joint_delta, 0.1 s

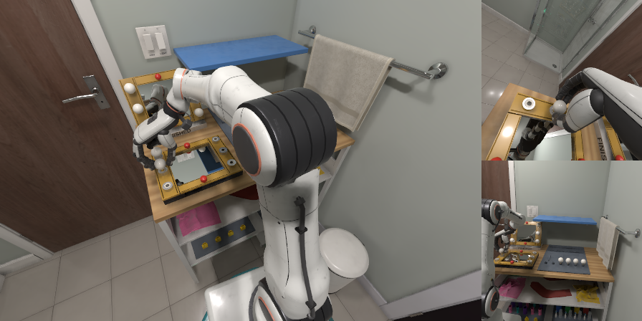R joints -9 13 95 20 78 -111, 569 233 92, -1 5 -100, 13 99 4, 35, tips 22 39 176, 34 95 178, 9 97 178, -14 61 79, -31 60 72. Torso joints 335. Base. Head -20 45. Camera 18 130 584, 67 -24 -71, -34 -94 0

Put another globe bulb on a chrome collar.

R500500500499500500511t500493500i500507500m500505500r500499502l500499502 B500500500 E500500
